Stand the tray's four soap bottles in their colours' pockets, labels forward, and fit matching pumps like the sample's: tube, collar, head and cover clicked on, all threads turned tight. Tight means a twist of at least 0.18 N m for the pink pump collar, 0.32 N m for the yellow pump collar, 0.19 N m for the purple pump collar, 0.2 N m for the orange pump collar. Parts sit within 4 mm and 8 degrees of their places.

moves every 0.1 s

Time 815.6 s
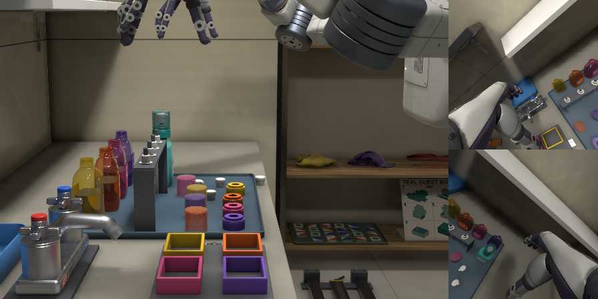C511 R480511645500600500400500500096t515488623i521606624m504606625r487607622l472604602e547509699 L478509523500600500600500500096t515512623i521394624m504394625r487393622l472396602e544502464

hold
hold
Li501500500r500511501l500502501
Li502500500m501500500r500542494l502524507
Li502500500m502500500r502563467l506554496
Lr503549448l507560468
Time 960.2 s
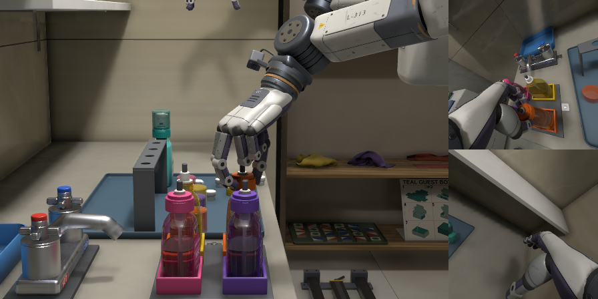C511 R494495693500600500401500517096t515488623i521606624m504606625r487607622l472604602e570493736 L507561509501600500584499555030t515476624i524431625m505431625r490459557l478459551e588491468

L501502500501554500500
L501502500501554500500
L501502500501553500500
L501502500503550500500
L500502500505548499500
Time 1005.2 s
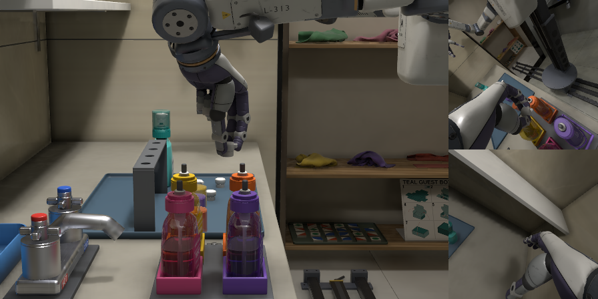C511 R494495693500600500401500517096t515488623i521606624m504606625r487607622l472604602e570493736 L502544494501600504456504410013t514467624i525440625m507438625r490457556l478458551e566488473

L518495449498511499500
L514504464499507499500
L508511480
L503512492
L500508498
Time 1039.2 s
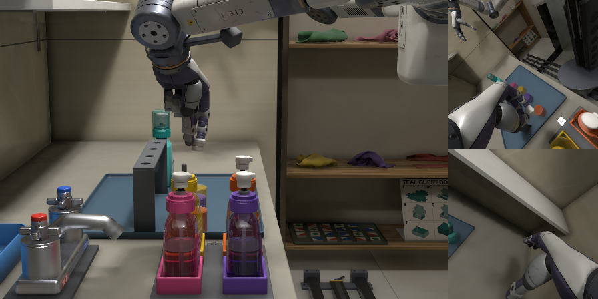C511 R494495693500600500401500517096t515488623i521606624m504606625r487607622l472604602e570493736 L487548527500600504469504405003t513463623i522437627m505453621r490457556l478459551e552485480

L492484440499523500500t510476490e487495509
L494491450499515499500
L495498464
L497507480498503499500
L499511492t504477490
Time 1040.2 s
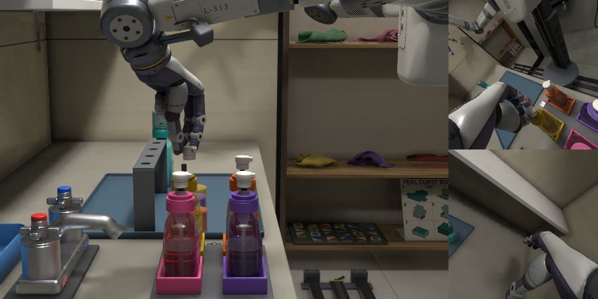C511 R494495693500600500401500517096t515488623i521606624m504606625r487607622l472604602e570493736 L485547508502600503452504412008t515467625i524440626m506449623r490457556l478459551e547485483

hold
hold
hold
L501496503
L503493506
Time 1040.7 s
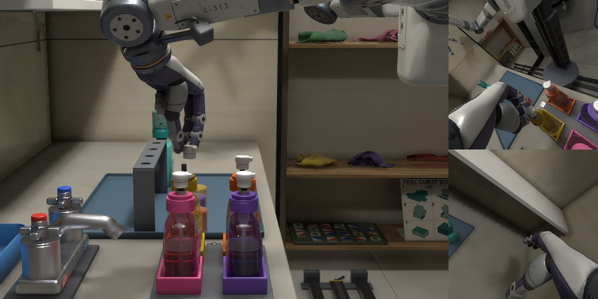C511 R494495693500600500401500517096t515488623i521606624m504606625r487607622l472604602e570493736 L485547509502600503452504412007t515466624i524439626m506448623r490457556l478459551e547485483

L509497517
L516507528
L522520539
L525531544e508504495
L525540545t504487496m500501499
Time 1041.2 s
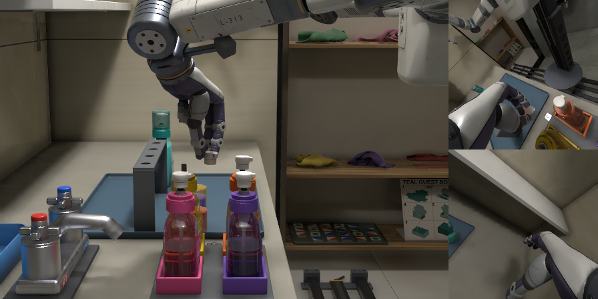C511 R494495693500600500401500517096t515488623i521606624m504606625r487607622l472604602e570493736 L494554524502600503452503412007t515466624i524439626m506448623r490457556l478459551e551486480

L524544543t505484495i497515494m500502499
L522550540t505481494i497517494m500503499
L520552537t505479492i497518493m500504498
L517553530t505476491i496519492m499504498e488513508
L513550523t505475490i495521491m499504498e486513510
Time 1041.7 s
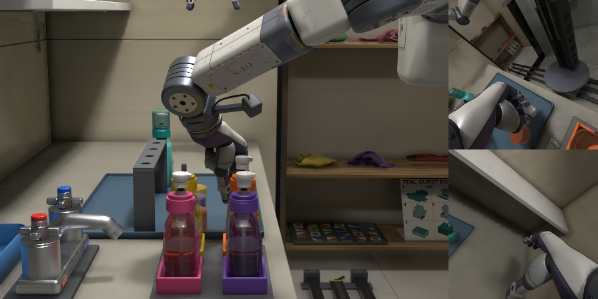C511 R494495693500600500401500517096t515488623i521606624m504606625r487607622l472604602e570492736 L503577541502600503452503412003t515464624i524439627m505454621r490457556l478459551e548492482

L507540513t506474489i495522490e488511509
L503529506i497524491m500502499
L500515500i498524491
L500506499t506482494i497520492m500498501
Lt500492497i498505498m500498501
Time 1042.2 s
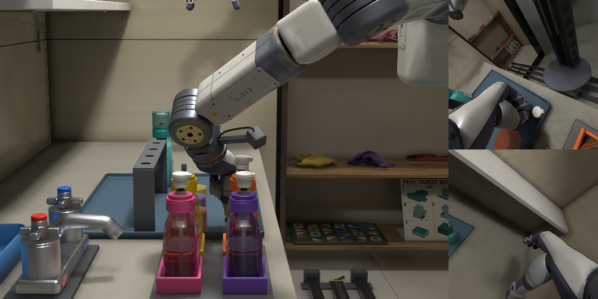C511 R494495693500600500401500517096t515488623i521606624m504606625r487607622l472604602e570493736 L504587543502600503452504412000t517455621i523448624m505453621r490457556l478459551e544495485

Lt501489496i499507498m500500501
Lt498503503i500502501m501496504r500503511l501502509
Lm501497504
Li500502500m501495503r500501508
L500498500500502500500t499501500i499502499m500496502
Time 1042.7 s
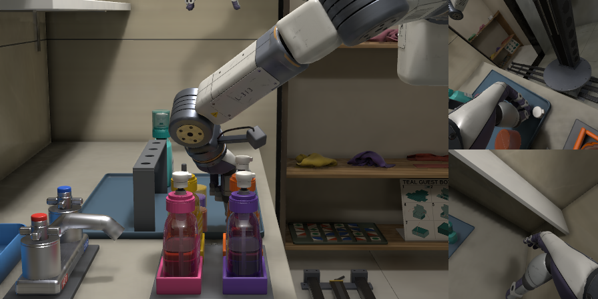C511 R494495693500600500401500517096t515488623i521606624m504606625r487607622l472604602e570493736 L504587543502600503452504412000t517456624i524447626m506452623r490460566l479461560e544495485

L500492499500506500500t499507500i500497500m501491502
L500485498500515500500t498515501i501488500m501484502
L502478494500528500500t499518501i501484501m500482501
L505477491500538500500i499487499e487491510
L508483487499540500500e486491511
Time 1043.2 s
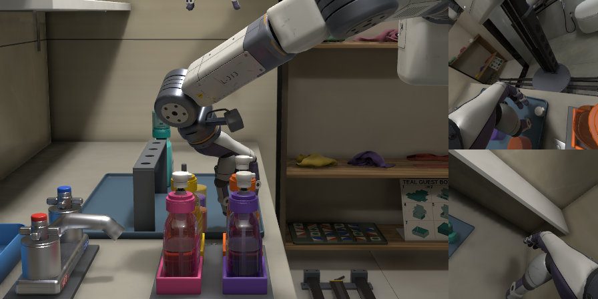C511 R494495693500600500401500517096t515488623i521606624m504606625r487607622l472604602e570493736 L506579541502600503423504436028t515474625i524432626m506431626r490460566l479461560e542493487

L510493486499535500500
L509506490499524499500i500499500
L505512495500514499500
L502510498
L500504499
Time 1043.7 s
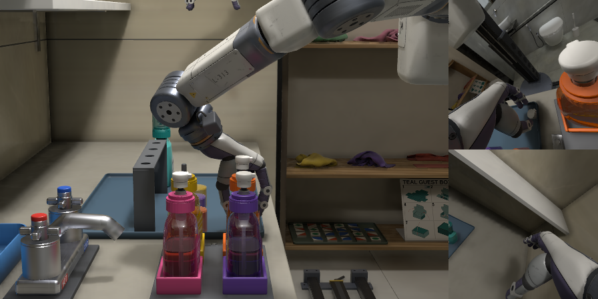C511 R494495693500600500401500517096t515488623i521606624m504606625r487607622l472604602e570492736 L508581537503600502408504462031t515476625i524430625m506430626r490460566l479461560e538493490

hold
hold
hold
hold
L500506500
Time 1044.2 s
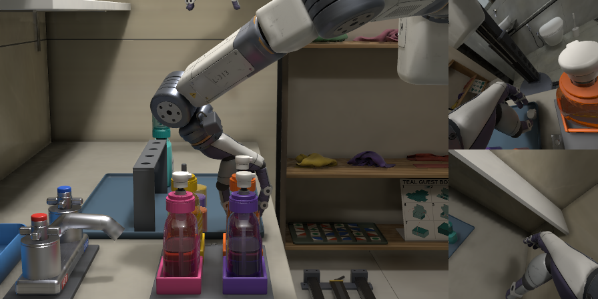C511 R494495693500600500401500517096t515488623i521606624m504606625r487607622l472604602e570492736 L508581537503600502408504462031t515476625i524430625m506430626r490460566l479461560e538493490

L501512500
L501515500
L500513501t500493499i500504500m500506499
L500509501
L500506501t500494500i500504500m500505500
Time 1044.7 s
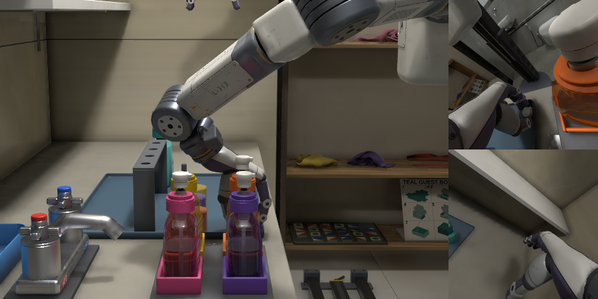C511 R494495693500600500401500517096t515488623i521606624m504606625r487607622l472604602e570492736 L509587537503600502408504462021t515470624i524434625m506435625r490460566l479461560e537496492

Lt500497500i500504500m500504500
Lt500497500i500504500m500504500
Lt500496500i500502500m500505500
Lt500501500i500499500m500505500
Lt500495498i500503499m500502499
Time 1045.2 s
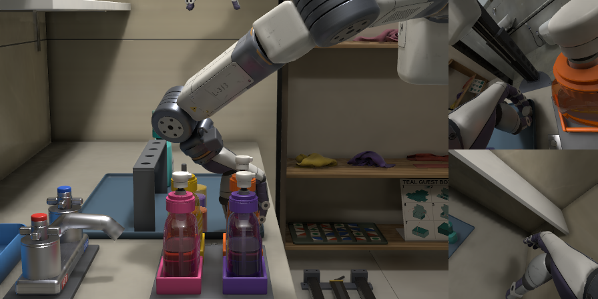C511 R494495693500600500401500517096t515488623i521606624m504606625r487607622l472604602e570492736 L509587538503600502408504462016t515469625i524436626m506440626r490460566l479461560e537496492

Lt501484495i499508498m500505497r500500498l500500498
Lt501483495i499508498m500505497r500500497
Lt502482494i498509497m500507496r500500497l501500497
Lt502481493i498510497m500508496r500500497
L501500499i498511497m499509496r500500497l501499498
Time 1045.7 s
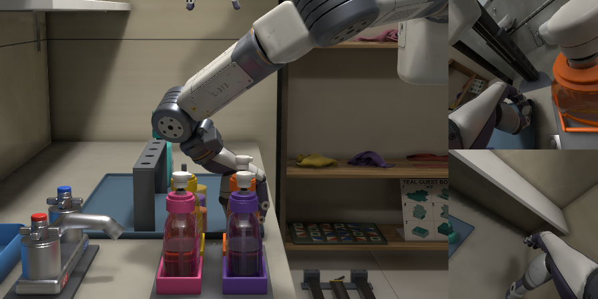C511 R494495693500600500401500517096t515488623i521606624m504606625r487607622l472604602e570492736 L509587537503600502408504462013t515466624i524437625m506440624r490460562l479460556e537496492

Lt502480493r500500497l500500498
Li498512496r500500497l500500498
Lt502480492m500509496l500500498
Lt502479492r500499497l500499498
Lt502478492i499513496l500499498
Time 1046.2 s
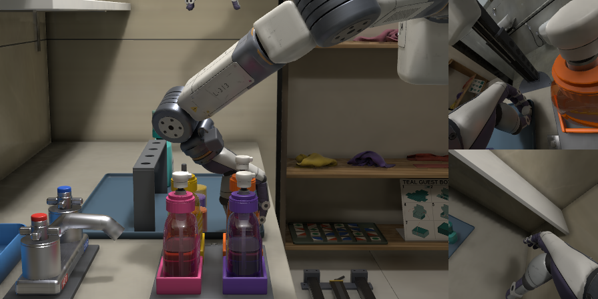C511 R494495693500600500401500517096t515488623i521606624m504606625r487607622l472604602e570492736 L509587537503600502408504462013t515466624i523437625m506441624r490460559l479460553e537496492

L499496499m500510496r500499498l500499498
L498489498500499500500t503477491r500499499
L493477492500495500500i497514495r500499499l500499499e506488493
L486465483500489500500t503477491
L480455474500481500500r499499499
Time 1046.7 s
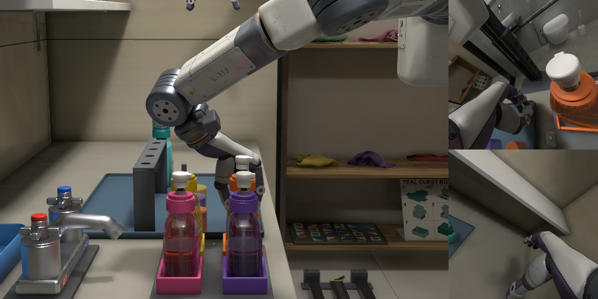C511 R494495693500600500401500517096t515488623i521606624m504606625r487607622l472604602e570493736 L506580534503600502410504456011t515466624i525437625m506442624r490458556l478458551e539493489

L476448470500474500500t503476490i497515495
L475445469500469500500t503474489m500510495
L475443469500467500500i497516494e524485484
L474446468500468500500e521486487
L472451466500471500500e514489492
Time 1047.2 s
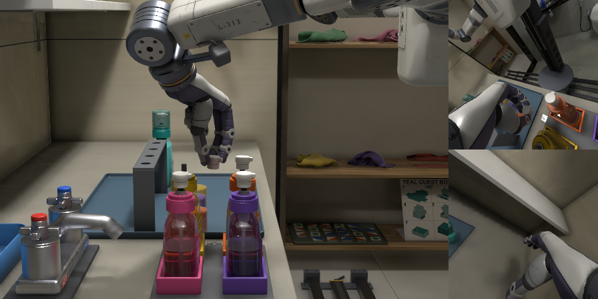C511 R494495693500600500401500517096t515488623i521606624m504606625r487607622l472604602e570493736 L493552519502600503445504417011t515465624i525437625m506442624r490458556l478458551e550486481

L473463466500477500500e503492498
L475478470500485500500e496494503
L483495479499492500500e491498505
L490506489e492502504
L496510496
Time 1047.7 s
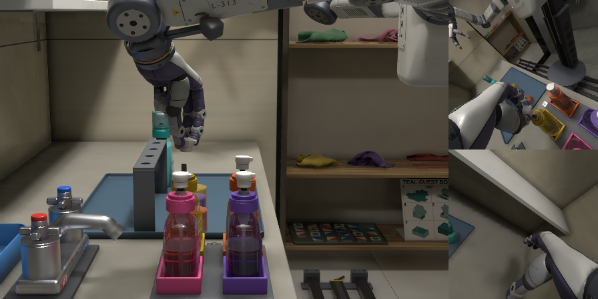C511 R494495693500600500401500517096t515488623i521606624m504606625r487607622l472604602e570493736 L485546508502600503462504408011t515465624i525437625m506442624r490458556l478458551e550484481

L499507500
L500503500
hold
hold
hold
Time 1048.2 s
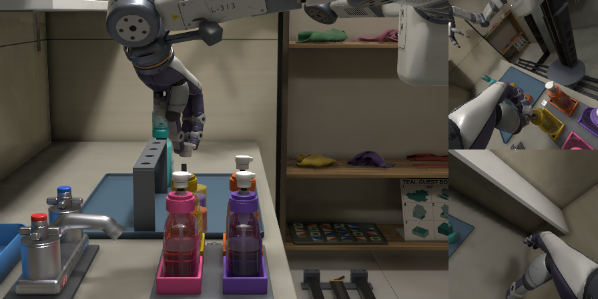C511 R494495693500600500401500517096t515488623i521606624m504606625r487607622l472604602e570493736 L484547508501600503461503408011t515465624i525437625m506442624r490458556l478458551e549485482

L499504499501497498500
L497507498502495497500
L497512498501495497500t504475490i496517494m500509496r500499500
L498513499
L500514500
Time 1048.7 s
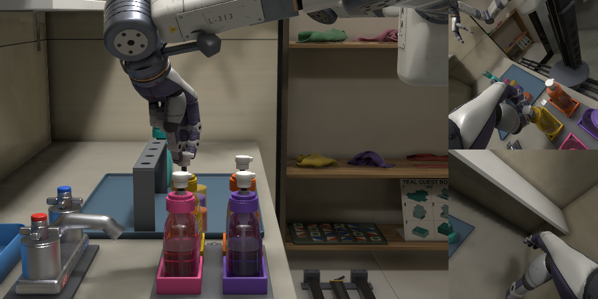C511 R494495693500600500401500517096t515488623i521606624m504606625r487607622l472604602e570493736 L484551507504600505467506406011t516466624i525437625m507442624r490457556l478458551e548486483

L501513500
L501511500
hold
hold
L500501499
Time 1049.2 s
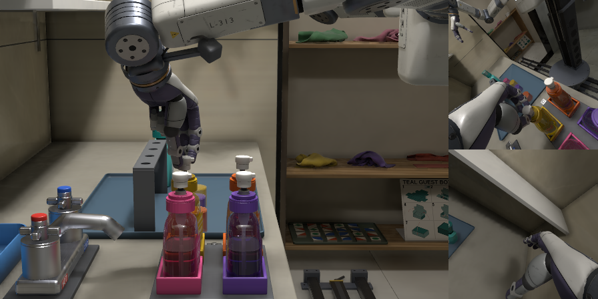C511 R494495693500600500401500517096t515488623i521606624m504606625r487607622l472604602e570493736 L484552508504600505467506406011t516466624i525437625m507442624r490457556l478458551e547487483

L500497499
L500496499
hold
hold
L501498501
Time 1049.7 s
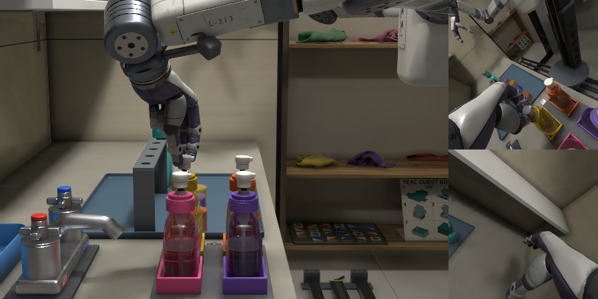C511 R494495693500600500401500517096t515488623i521606624m504606625r487607622l472604602e570493736 L484552507504600504466506406012t516466624i525437626m507442624r490457556l478458551e548487483

hold
hold
hold
L500501500
L500502500t503481492i497513495m499506497
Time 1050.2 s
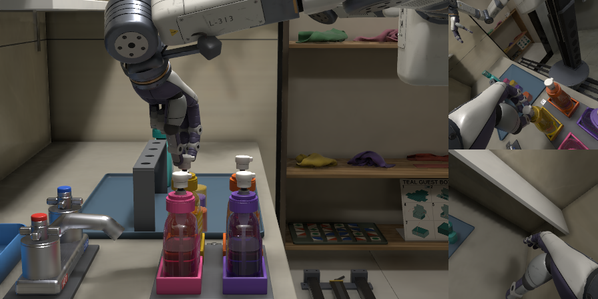C511 R494495693500600500401500517096t515488623i521606624m504606625r487607622l472604602e570493736 L484552507504600504466506406012t516466624i525437626m507442624r490457556l478458551e548487482

L500503500t501493498i499505499m500502499
Lt500501500i500499500m500499500
Lt500503500i500497500m501497500
Lt500504500i500495500m500495500
Lt499506500i499495500m500492501r500502503l501502502
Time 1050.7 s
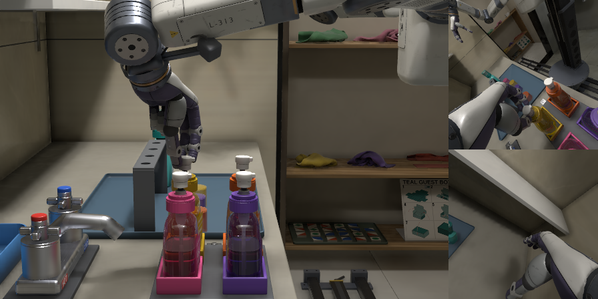C511 R494495693500600500401500517096t515488623i521606624m504606625r487607622l472604602e570493736 L484552507504600504466506406020t516470624i525432626m507438624r490457556l478458551e547487483

L500500500i499498500m500493501r500501503l500501503
Lt500502500i499501499m500497500r500502507l501502505
L500498501t500503500i500499500m500497500r500500504l500501504
L500491500i500499500r500500504l500500502
L500482499r500500502l500500502
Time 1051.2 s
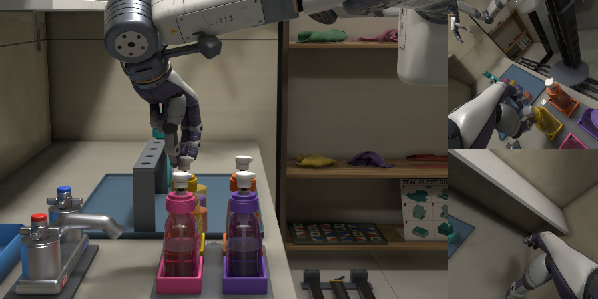C511 R494495693500600500401500517096t515488623i521606624m504606625r487607622l472604602e570493736 L484551507504600504466506406029t515475624i524430625m507431625r490459563l478460557e548487482

L502473495r500500502
L507470489500499500500r500500502
L519471477500498501500l501500501
L530477465500496501500r500501501l501500501
L540488455500495501500
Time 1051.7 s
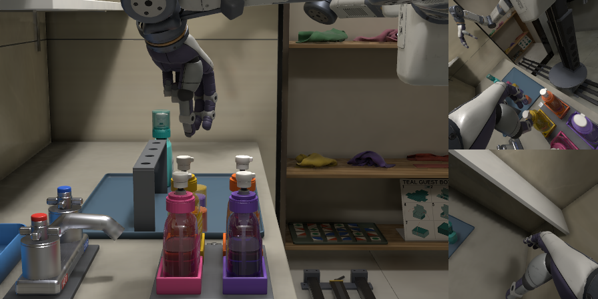C511 R494495693500600500401500517096t515488623i521606624m504606625r487607622l472604602e570493736 L491538498503600504470505405031t515476624i524430625m507431625r490459566l479461559e556485477

L544499452499495501500
L541511457499496501500l500500501
L532519466
L519522479500499500500
L508520490
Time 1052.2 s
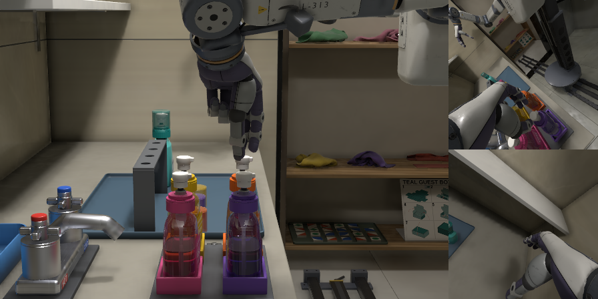C511 R494495693500600500401500517096t515488623i521606624m504606625r487607622l472604602e570493736 L506543482501600504474504404031t515476624i524430625m507431625r490460566l479461560e573489471

L502512498
hold
L500501500
hold
hold
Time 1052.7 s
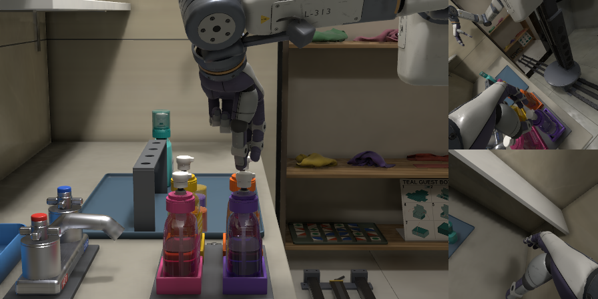C511 R494495693500600500401500517096t515488623i521606624m504606625r487607622l472604602e570493736 L507546481501600504474504403031t515476624i524430625m507431625r490460566l479461560e574489471

hold
L500505500
L500510499
L500514499499500500500
L499513500t500496500i500505500m500505500
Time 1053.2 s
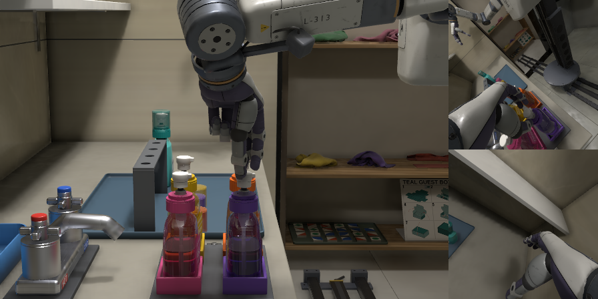C511 R494495693500600500401500517096t515488623i521606624m504606625r487607622l472604602e570493736 L507549481501600504474504404031t515476624i524430625m507431625r490460566l479461560e573489471

L499510501
L500506501t500496500i500505500m500505500
Lt500496500i500505500m500505500
Li500505500m500505500
L500500499t500497500i500506500m500505500
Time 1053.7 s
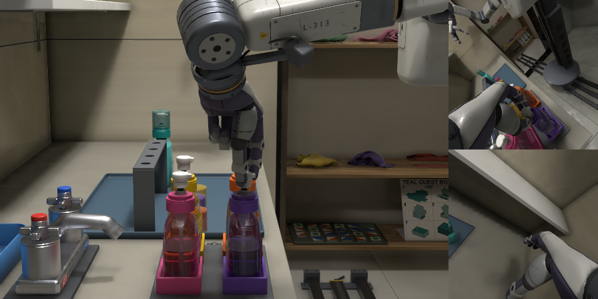C511 R494495693500600500401500517096t515488623i521606624m504606625r487607622l472604602e570493736 L506552481501600503474503403017t515471624i524439626m507438626r490460566l479461560e573490471

Lt500501500i500502500m500501500
Lt501490497i499505498m499504498r500500499l500500499
Lt502478493i498509496m499509495r500500497l500500497
Lt503471489i498513495m499513494l501500497
L500500500500502500500t502481494i499509497m500508496r500500497
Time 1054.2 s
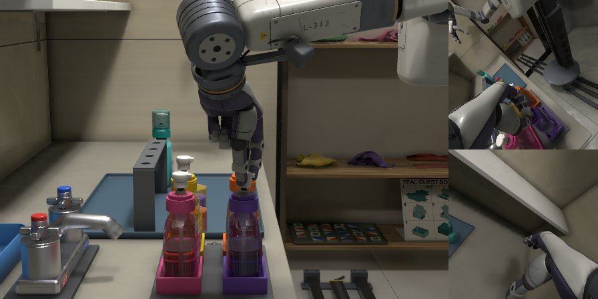C511 R494495693500600500401500517096t515488623i521606624m504606625r487607622l472604602e570493736 L506552481501600503474503403014t516468624i524440625m506440625r490460563l479461557e573490471

L500500500500506500500r500500497l501499498
L500500501500510500500i498509497l501499498
L500500501500512500500t501482494m499509496r500500497l500500498
L499500501500512500500l500500498
L500500500499511500500r500499497l500500498
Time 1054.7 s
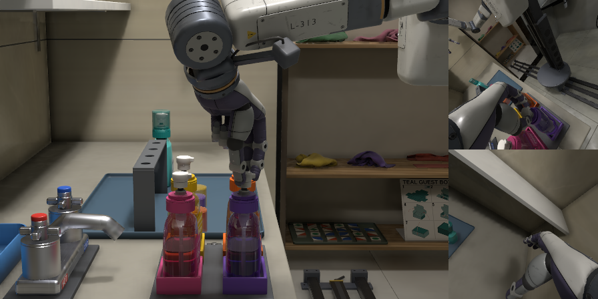C511 R494495693500600500401500517096t515488623i521606624m504606625r487607622l472604602e570493736 L506552481501600503459503409014t516469624i524440625m506440625r490460559l479460554e569489472

Re500500501 L500500500500508500500e493495502
L500500500500505500500r500499498l500499498
hold
hold
Lr500499499l500499499
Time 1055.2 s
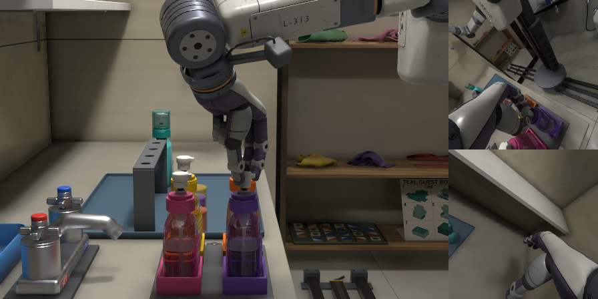C511 R494495693500600500401500517096t515488623i521606624m504606625r487607622l472604602e570493736 L506552481501600502453503412014t515469624i524440625m506440625r490459557l478459552e567488472

Lt501487496i499507498m500506498
Lt500495499i499502499m500502499
Lt500501500i500499500m500499500r500501501l500501501
Lt500503500i500497500m500497500
Lt500504500i500496500m500496500
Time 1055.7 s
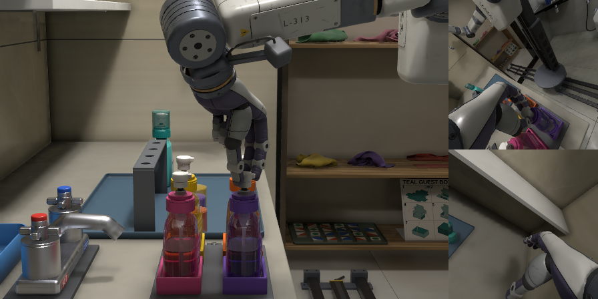C511 R494495693500600500401500517096t515488623i521606624m504606625r487607622l472604602e570493736 L506552481501600502453503412019t515471624i524437625m506437625r490459557l478459552e567488472

hold
Lt500501500i500497500m500497500
Li500498500r500500503l500500502
L500499500t500505500i500494500m500494500l500500503
L500491500t500513500i500487500m500487500l501501503
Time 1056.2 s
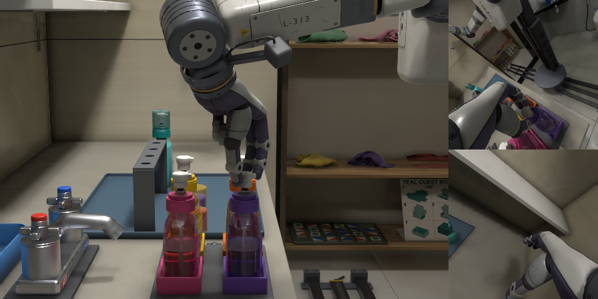C511 R494495693500600500401500517096t515488623i521606624m504606625r487607622l472604602e570492736 L506552481501600502453503412030t515476624i524431625m506430625r490459560l478459554e567488472

L499482501r500501505
L497476506l501502503
L494476514r500500504
L489483532l500501503
L484492549500499500500r500500502
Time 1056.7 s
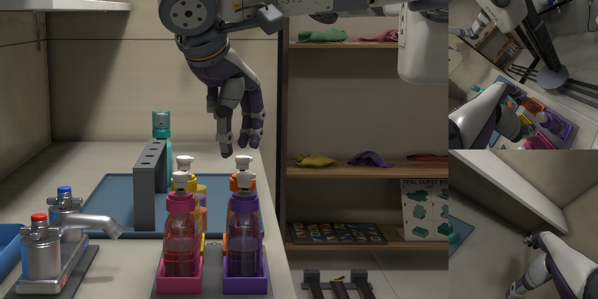C511 R494495693500600500401500517096t515488623i521606624m504606625r487607622l472604602e570492736 L504543488501600502453503412050t515486624i524421625m506421625r490460565l479462558e567487472

L484504563500496500500
L487513569500491500500l500499501
L493521570500481500500
L497526569500469501500
L499531567500458501500
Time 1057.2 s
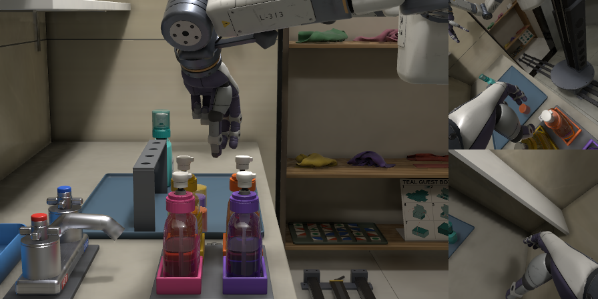C511 R494495693500600500401500517096t515488623i521606624m504606625r487607622l472604602e570492736 L499551520501600501480501402050t515486624i524421625m506421625r491460566l478461560e565488473

L498533564500453501500
L496530557501456501500
L493526548501461501500
L492523543501464501500
L489521539500468501500
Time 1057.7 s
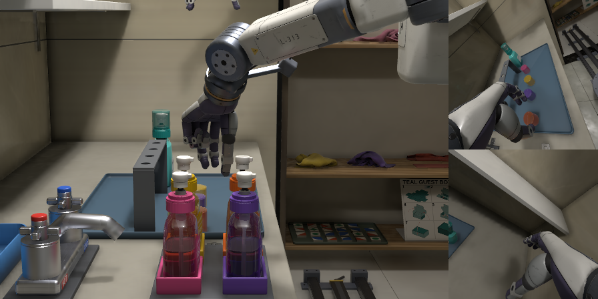C511 R494495693500600500401500517096t515488623i521606624m504606625r487607622l472604602e570492736 L497564544500600501544500410050t515486624i524421625m506421625r491460566l478461560e566490473

Re500500501 L487519536500472501500e473495511
L486518534500475501500e467497514
L484517534500477501500
L482518534501479501500
L481518530501482501500e468516521
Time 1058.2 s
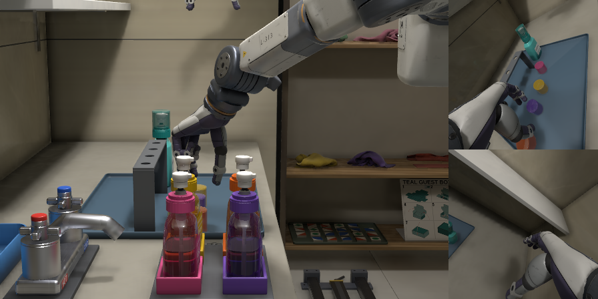C511 R494495693500600500401500517096t515488623i521606624m504606625r487607622l472604602e569493735 L490572561499600500574501433050t515486624i524421625m506421625r491460566l478461560e551490480

L487518520501488501500e479516514
L494515509
L498508501500498500500
hold
L500500500
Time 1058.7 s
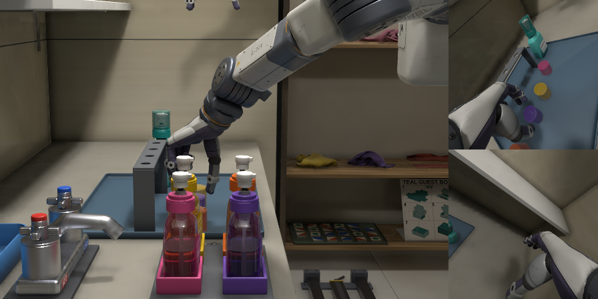C511 R494495693500600500401500517096t515488623i521606624m504606625r487607622l472604602e570493736 L487577564499600501579501439050t515486624i524421625m506421625r491460566l478461560e545494484

hold
hold
L500507500
L500515500t500495500i500505500m500505500
L500520500
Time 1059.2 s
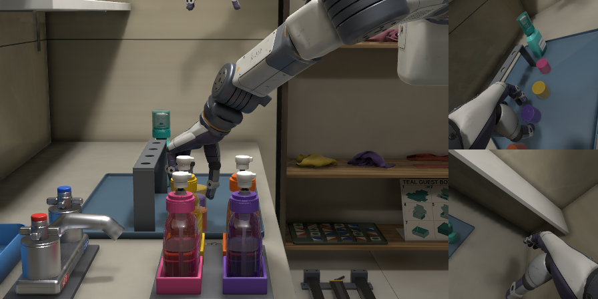C511 R494495693500600500401500517096t515488623i521606624m504606625r487607622l472604602e570493736 L487580565499600501579501439046t515484624i524424626m506423625r491460566l478461560e545495485

L499519500t500495500i500505500m500505500
L499513500t500496500i500505500m500505500
L500506500t500496500i500505500m500505500
Li500506500m500505500
Lt500501500i500506500m500505500
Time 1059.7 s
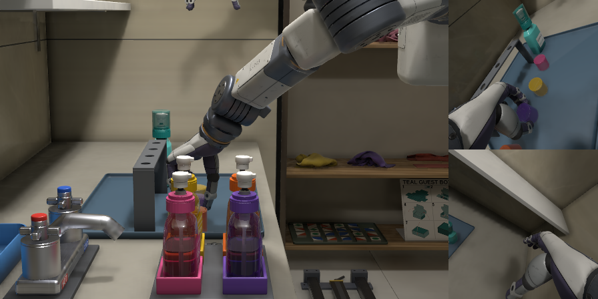C511 R494495693500600500401500517096t515488623i521606624m504606625r487607622l472604602e570493736 L487584564499600501579501439034t515480624i524431626m506430626r491460566l478461560e544498486

Lt500494499i499503499m500503499
Lt501478495i498508498m500508497r500500498l501500498
Lt503465489i498513496m500513495r500500497
L501496499t504464487i498517495m500515494l501500497
L502490497t504464487i498520494m499518493r500500497
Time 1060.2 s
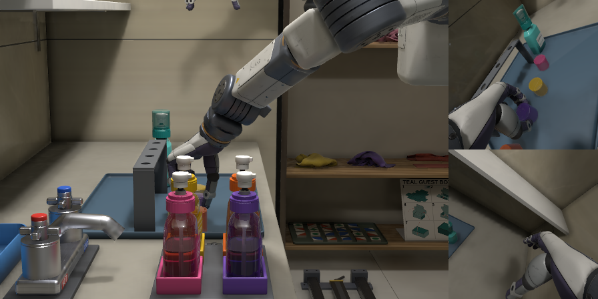C511 R494495693500600500401500517096t515488623i521606624m504606625r487607622l472604602e570493736 L487584564499600501579501439029t515476624i524432625m506431625r491460564l479461557e544498486

L506481490r500500497l500500498
L512472479l500500498
L516463467r499500497l500500498
L517456457
L514453451t504464486i497518494r500499497l500499498
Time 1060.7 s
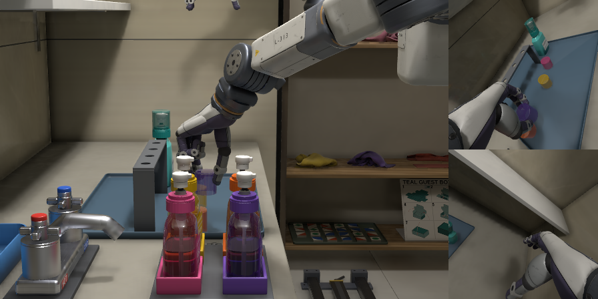C511 R494495693500600500401500517096t515488623i521606624m504606625r487607622l472604602e570493736 L493568551499600501579501439029t515476624i525433625m505433625r490460559l479460554e558492476

L511453447
L508455446
L506457444r500499498l500499498
L505460442
L505463439e540508496
